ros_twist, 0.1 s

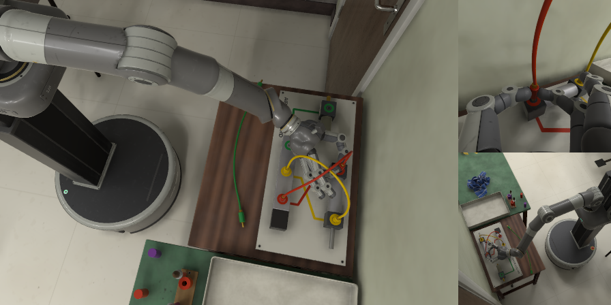R 931 11 84, 88 -38 -29, -40 -92 0, 9, tips 0 -18 158, 30 94 176, 0 14 160, -30 95 176. Camera 714 -340 1008, -11 33 -94, 97 23 -3

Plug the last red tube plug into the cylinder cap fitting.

twist: {linear: {x: 0.003, y: -0.002, z: -0.008}, angular: {x: 0.00, y: 0.00, z: 0.00}}
gripper: {position: 0.000}
thumb: {thumb_x: 0.000, thumb_y: 0.000, thumb_z: 0.000}
index: {index_x: 0.000, index_y: 0.000, index_z: 0.000}
middle: {middle_x: 0.000, middle_y: 0.000, middle_z: 0.000}
ring: {ring_x: 0.000, ring_y: 0.000, ring_z: 0.000}
